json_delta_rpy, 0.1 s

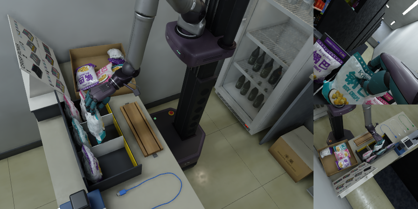R 604 199 1077, 45 7 -89, 86 24 46, 5, tips 15 36 124, 21 56 125, 4 56 125, -13 52 122, -28 54 109. Base. Camera 683 838 1896, -32 -55 -77, -90 42 8

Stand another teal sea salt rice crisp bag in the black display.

{"arm": {"position": {"x": -0.3, "y": 2.4, "z": 0.5}, "rotation": {"roll": -1.7, "pitch": -0.3, "yaw": 0.5}, "grip": 0.00}}
